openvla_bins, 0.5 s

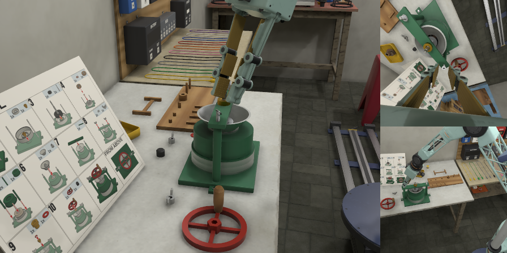R 79 -78 848, -32 93 17, 60 34 -72, 34. Camera 517, -1 -90 -43

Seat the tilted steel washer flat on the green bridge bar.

122 147 131 128 128 128 49
